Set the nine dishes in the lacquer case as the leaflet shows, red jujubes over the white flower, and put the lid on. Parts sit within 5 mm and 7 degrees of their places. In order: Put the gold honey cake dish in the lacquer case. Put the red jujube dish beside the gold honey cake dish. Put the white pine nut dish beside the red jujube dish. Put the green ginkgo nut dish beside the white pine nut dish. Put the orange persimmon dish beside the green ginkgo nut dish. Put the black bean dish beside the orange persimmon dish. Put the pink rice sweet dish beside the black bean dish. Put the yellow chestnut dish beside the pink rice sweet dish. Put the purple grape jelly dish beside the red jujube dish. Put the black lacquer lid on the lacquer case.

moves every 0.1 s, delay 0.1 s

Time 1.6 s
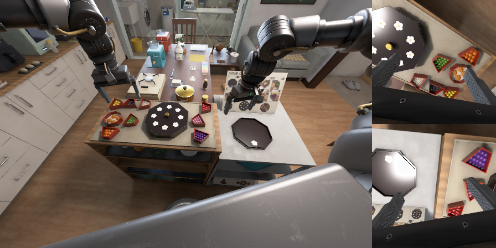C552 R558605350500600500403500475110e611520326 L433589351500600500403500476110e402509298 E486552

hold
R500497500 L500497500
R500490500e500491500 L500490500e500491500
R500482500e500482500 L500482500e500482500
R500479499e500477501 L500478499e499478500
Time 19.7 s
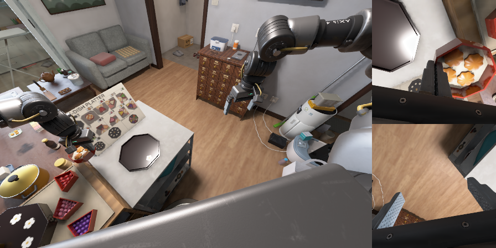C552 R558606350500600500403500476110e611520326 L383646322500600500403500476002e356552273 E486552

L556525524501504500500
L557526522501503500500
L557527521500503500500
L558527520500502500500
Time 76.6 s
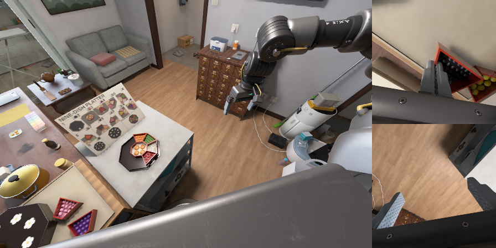C552 R558606350500600500403500476110e611520326 L279652188499600500486500401002e343558199 E486552

L537481544499512498500e510476465
L539484549499519499500
L540489554500527500500
L540494554501532500500
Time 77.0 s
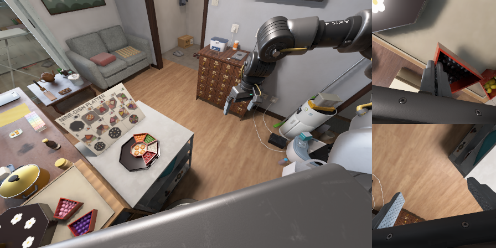C552 R558606350500600500403500476110e611520326 L291644204500600499471499404002e346550188 E486552

L540497555500534499500
L541498555500535499500
L541499554500536499500
L541499553500536500500
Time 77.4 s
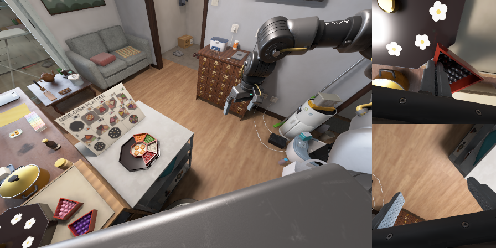C552 R558606350500600500403500476110e611520326 L307642225500600500432500427002e347548186 E486552

L541499553500535500500
L541499554500535500500
L540499554500535499500
L540499554500536499500
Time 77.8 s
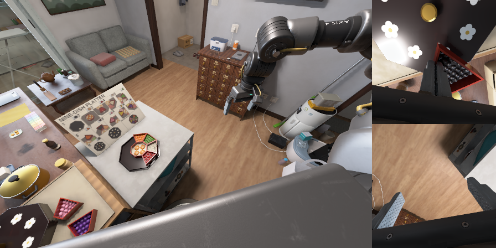C552 R558606350500600500403500476110e611520326 L324641247499600500405499469002e344551194 E486552

L540500553500535499500
L541500553500535500500
L541502553500535500500e496510552
L541504553500535500500e500509554
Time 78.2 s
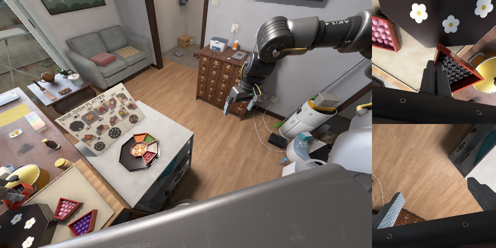C552 R558606350500600500403500476110e611520326 L340641268500600500402500518002e341556211 E486552

L540507553501535500500e503503559
L541512552500535499500e507496562
L539513552500535500500e512492565
L539513552501535500500e516498563
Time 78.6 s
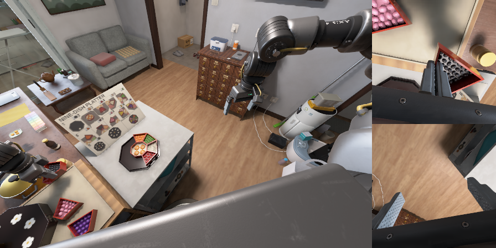C552 R558606350500600500403500476110e611520326 L356644290500600500422500563002e342557235 E486552

L540514552501535500500e521504562
L539516550500535500500e525507559
L539518551500536500500e530508559
L538521550501535500500e533511554
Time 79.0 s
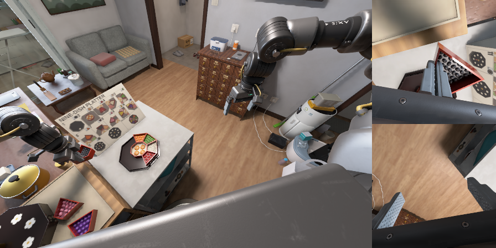C552 R558606350500600500403500476110e611520326 L372651311500600499462501593002e350558261 E486552

L537525548501532500500e537514551
L536530547501529500500e542517550
L534533545501522500500
L532532542501515500500
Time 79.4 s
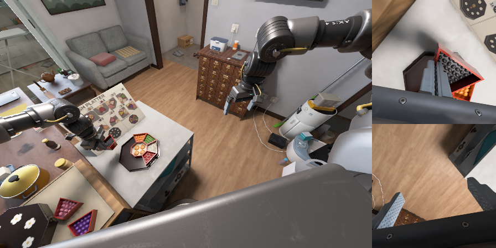C552 R558606350500600500403500476110e611520326 L387661331500600499507501600002e365563283 E486552

L527529535501508500500
L521523526501504500500
L511514514
hold
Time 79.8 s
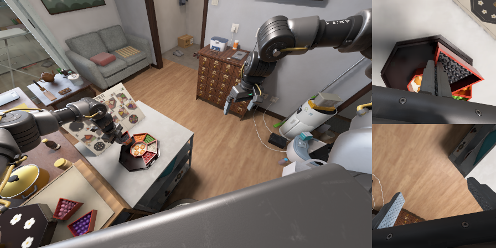C552 R558606350500600500403500476110e611520326 L398672346500600500522500597002e382571296 E486552

L499501500
hold
hold
L501505500
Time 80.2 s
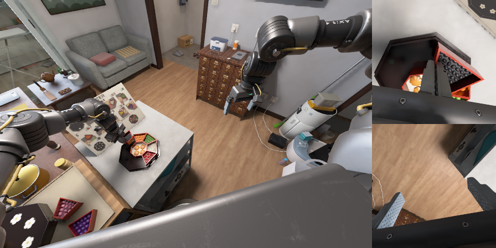C552 R558606350500600500403500476110e611520326 L399674347500600500522500597002e384572297 E486552

L502511500
L501514499
L500513499
L501511499
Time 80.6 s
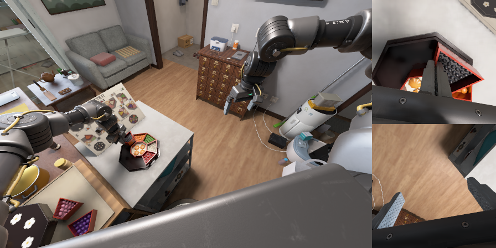C552 R558606350500600500403500476110e611520326 L399677347500600500522500597002e385575297 E486552

L503509498
L503508498
L502506498
L501506499
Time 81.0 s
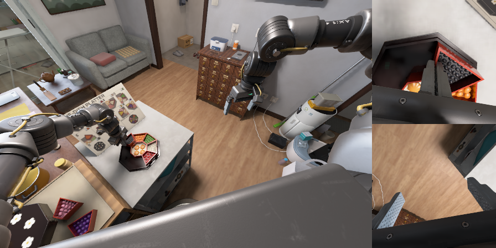C552 R558606350500600500403500476110e611520326 L400681346500600500522500597002e386578297 E486552

L501506500
L501507500
L500507500
L500507499
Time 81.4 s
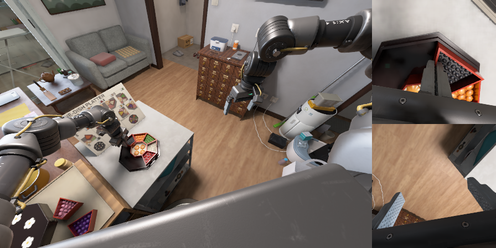C552 R558606350500600500403500476110e611520326 L401684346500600500522500597002e388580297 E486552

L500506500
L500503500
hold
hold
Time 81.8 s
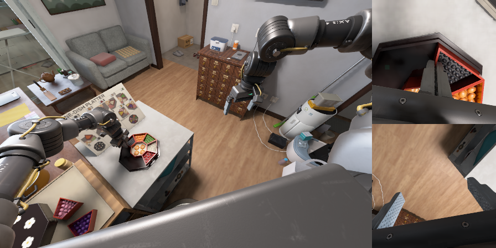C552 R558606350500600500403500476110e611520326 L400686346500600500522500597002e389581298 E486552

L500502500500500500515
hold
hold
hold
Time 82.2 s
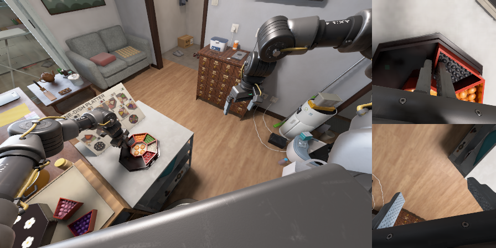C552 R558606350500600500403500476110e611520326 L400687346500600500522500597017e389581298 E486552

L500497500
L500488500
L499477499
L494472491
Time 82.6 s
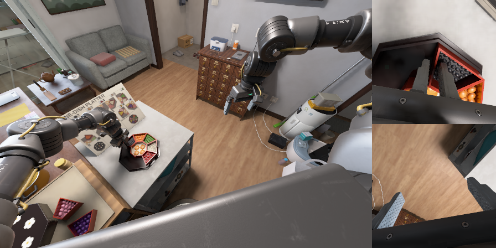C552 R558606350500600500403500476110e611520326 L400686346500600500522500597017e388580297 E486552

L487471479
L479472465e456476473
L474471456500499500500e453475467
L471473448
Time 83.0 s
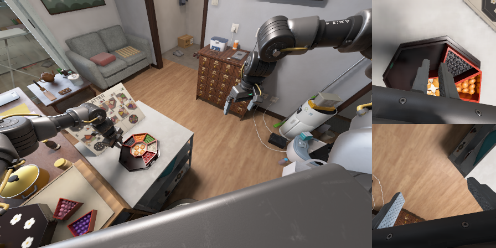C552 R558606350500600500403500476110e611520326 L396673339500600501522499597017e375572291 E486552

L473474446499498499500
L474475444
L476475443
L478477442499499500500
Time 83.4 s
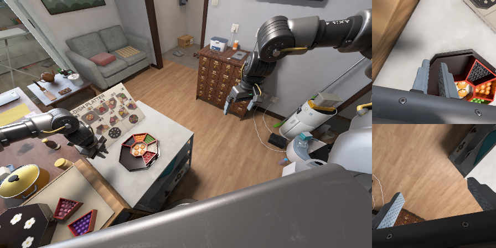C552 R558606350500600500403500476110e611520326 L385663318500600501520499598017e357563273 E486552

L479480441499498500500
L481482439e476488443
L483484438e479489439
L486487439499499500500e484492440
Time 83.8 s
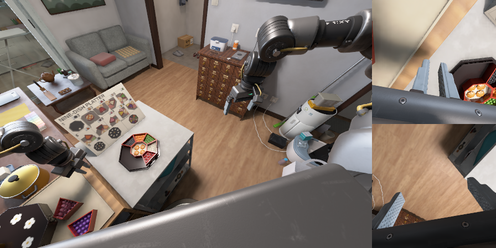C552 R558606350500600500403500476110e611520326 L377654294500600500518500598017e345558250 E486552

L488491441e488495440
L492496452e493499451
L495500466e496499465
L498502482
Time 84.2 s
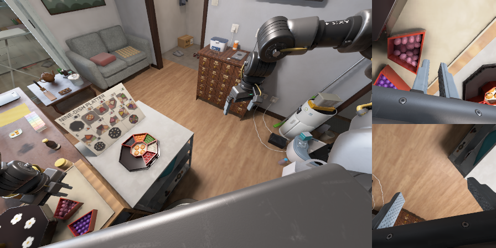C552 R558606350500600500403500476110e611520326 L372650272500600500517500598017e340556227 E486552

hold
hold
hold
hold
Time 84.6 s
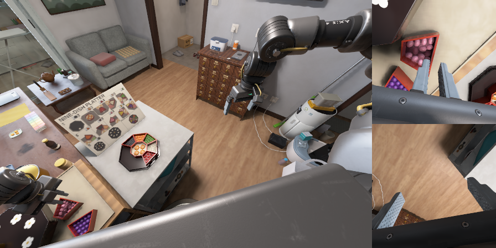C552 R558606350500600500403500476110e611520326 L372651267500600500518500598017e340556222 E486552

L499506498
L499513498
L500520499
L500522499
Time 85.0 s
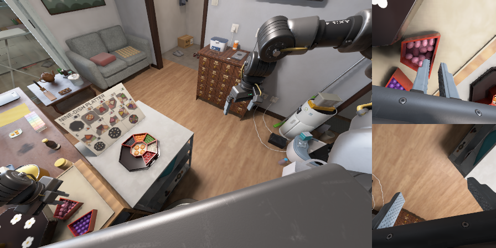C552 R558606350500600500403500476110e611520326 L372652266500600500517501598017e340556223 E486552

L500519500
L500515500501500500483
L500508500
L500504499
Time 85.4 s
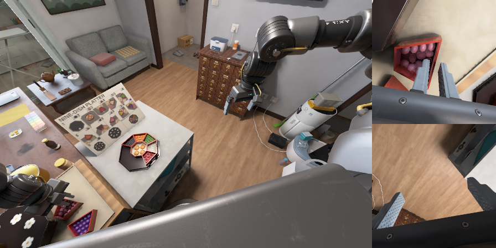C552 R558606350500600500403500476110e611520326 L372661266500600500518500598017e341559225 E486552

hold
hold
hold
hold
L500490500
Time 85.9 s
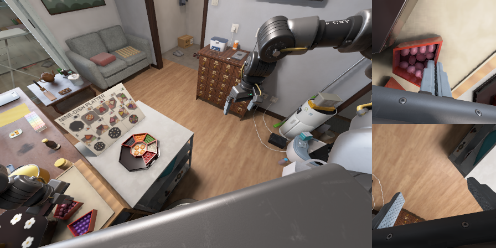C552 R558606350500600500403500476110e611520326 L371662266500600500518500598002e340560225 E486552

L500477500
L501463502
L502458507500497500500
L506466519499490500500
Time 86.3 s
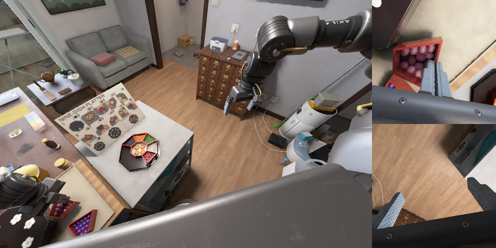C552 R558606350500600500403500476110e611520326 L372654266500600501517499598002e340557222 E486552

L510481533499480500500e502491537
L514496549499466500500e506494556
L517506559500455500500e511498563
L519512563500449500500
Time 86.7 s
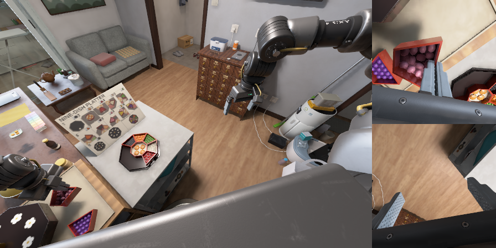C552 R558606350500600500403500476110e611520326 L375645278500600500491500600002e341553234 E486552

L519513561500448500500
L519515559501448500500
L519518559501447500500
L518524557501448500500
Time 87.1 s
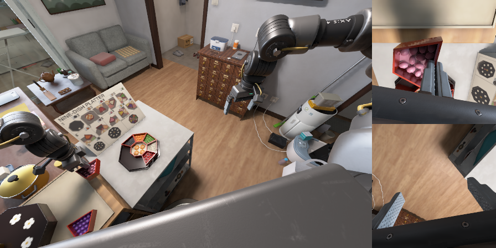C552 R558605350500600500403500476110e611520326 L382649303500600499427500568002e349556260 E486552

L517531555500448500500
L514538549500454501500e535528541
L512540543501462501500e534529533
L509535532501476501500e529525524
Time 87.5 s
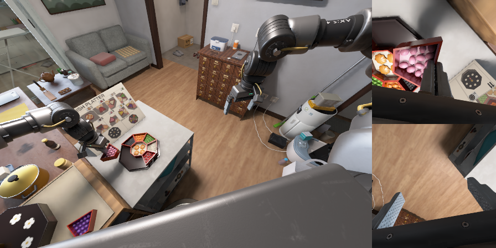C552 R558605350500600500403500476110e611520326 L389662325500600499400500505002e362566279 E486552

L506528521501489500500e522519517
L502515511
L500505503501500500500
hold
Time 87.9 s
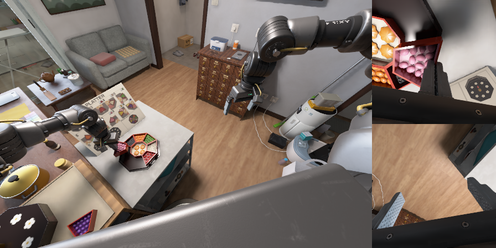C552 R558606350500600500403500476110e611520326 L392673335500600499401500483002e372574287 E486552

hold
hold
L501506500
L501511499
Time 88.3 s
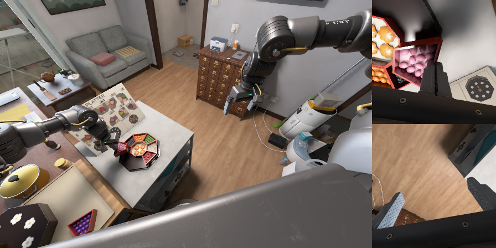C552 R558606350500600500403500476110e611520326 L392673335500600500401500483002e371574287 E486552

L501514499
L501512500
L502511500
L503509500
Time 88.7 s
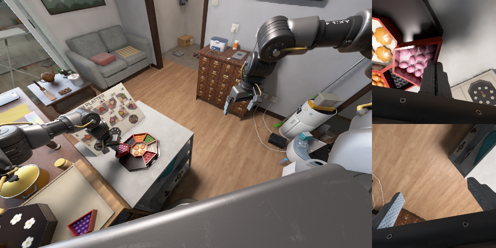C552 R558606350500600500403500476110e611520326 L392678335500600500401500483002e373577287 E486552

L503507501
L503506500
L502506500
L501507500
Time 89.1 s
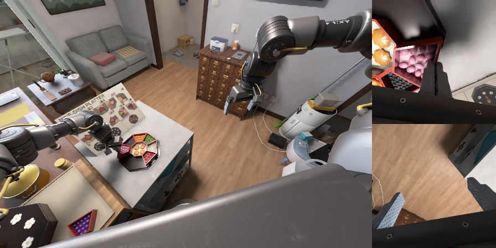C552 R558606350500600500403500476110e611520326 L393682335500600500401500483002e375580288 E486552

L500507500
L500507500
L500507500
L500506500
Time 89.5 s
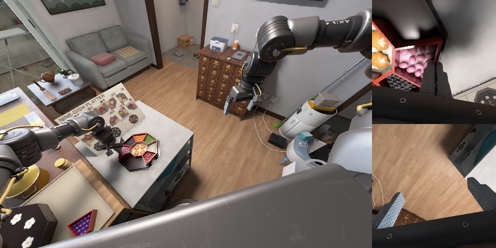C552 R558606350500600500403500476110e611520326 L394685335500600500401500483002e376582288 E486552

hold
hold
L500501499500500500515
hold
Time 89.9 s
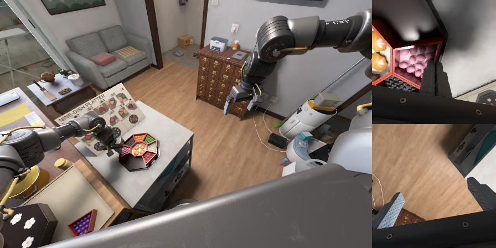C552 R558606350500600500403500476110e611520326 L393686336500600500401500483002e376583288 E486552

L500501500
hold
L500498500
L500488500
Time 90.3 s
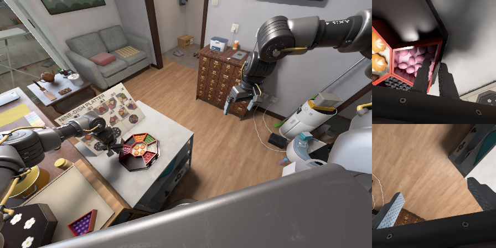C552 R558606350500600500403500476110e611520326 L394686335500600500401500483017e377583288 E486552

L498476499
L491468491e479476490
L482466479500501500500
L472464467500504500500
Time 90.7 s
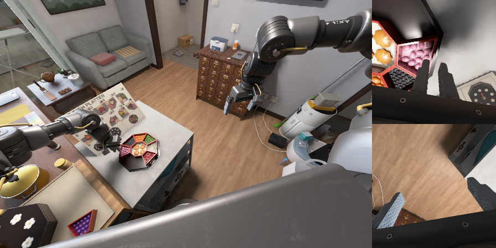C552 R558606350500600500403500476110e611520326 L391677333500600500401500483017e372577286 E486552

L465463460500507500500
L461464455500509500500
L460468453499510500500
L459474451499511500500
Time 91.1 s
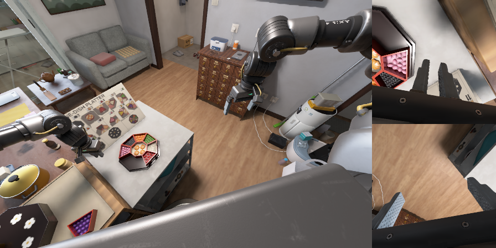C552 R558606350500600500403500476110e611520326 L380664319500600501400500492017e356567271 E486552

L458478450499512500500
L458483449500512499500e476482441
L456485448500512499500
L455487447499511500500
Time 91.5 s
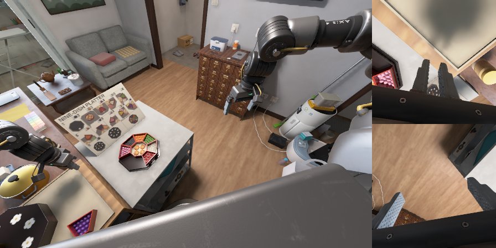C552 R558606350500600500403500476110e611520326 L361654297500600501400500510017e345559248 E486552

L456487448499511500500
L457489450500510500500
L460491453500508500500
L467495461500505501500
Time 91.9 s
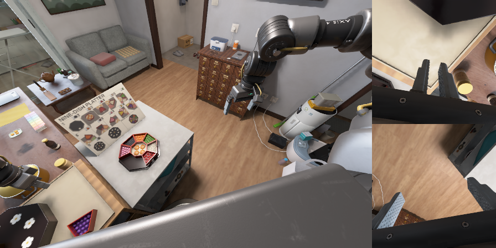C552 R558605350500600500403500476110e611520326 L343649276500600501403500524017e340555223 E486552

L476499471
L487502485
L495501495499500500500
hold
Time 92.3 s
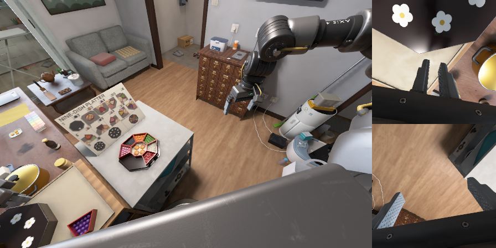C552 R558605350500600500403500476110e611520326 L335648266500600501404500527017e341555211 E486552

hold
hold
B500500497
B500500489
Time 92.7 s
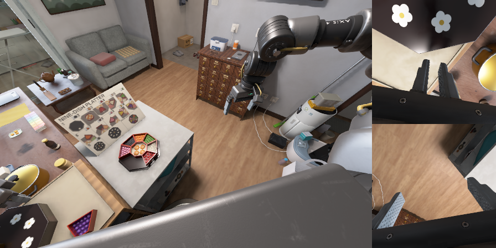C552 R558606350500600500403500476110e611520326 L335648266500600500404500527017e341555211 E486552

B500500476
L501500502 B500500462
R503501500 L502499502 B500500450
B500500441
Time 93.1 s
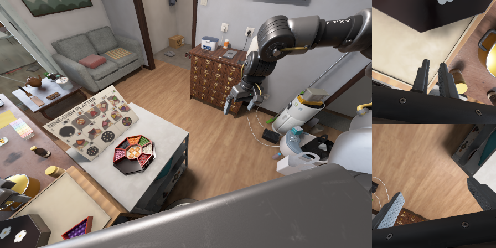C552 R558605350500600500403500476110e610520328 L335649266500600500404500527017e341555208 E486552

L501499501 B500500433
R501499499 B500500425
B500500420
L501500500 B500500418
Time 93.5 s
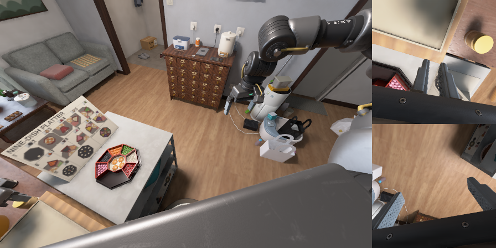C552 R558605350500600500403500476110e609520329 L335648267500600500404500527017e341555207 E486552

B500500419
B500500421
B500500427
B501500433
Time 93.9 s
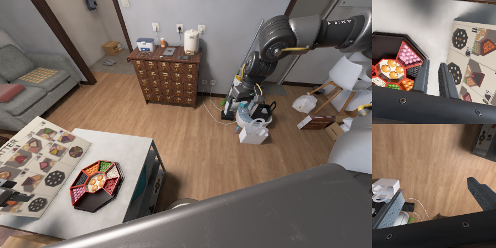C552 R558606350500600500403500476110e609520328 L335648267500600500404500527017e341555207 E486552

B501500442
R499500500 B500500453
L499500499 B500500464
B500500478
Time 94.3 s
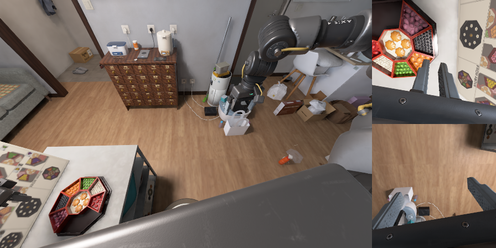C552 R558606350500600500403500476110e610520327 L335648266500600500404500527017e340555209 E486552

R498499500 L499500498 B499500490
L499500498 B490500498
B475500501
B461500502
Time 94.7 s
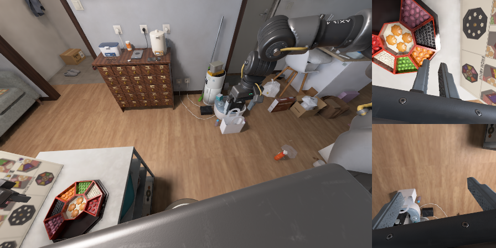C552 R558606350500600499403500476110e611520326 L335649265500600499404500527017e341555211 E486552

B455500502
B459500502
B472500501
B490500503
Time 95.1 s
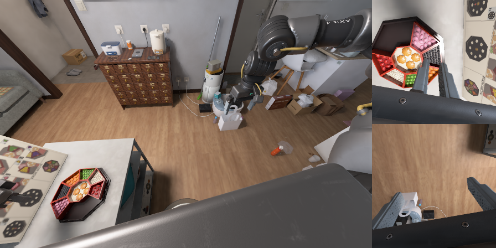C551 R558605351500600501403500476110e610520330 L335648267500600501404500527017e339555215 E486552

B500500509
B502500520
R499501501 B500500532
L500499493 B500500544
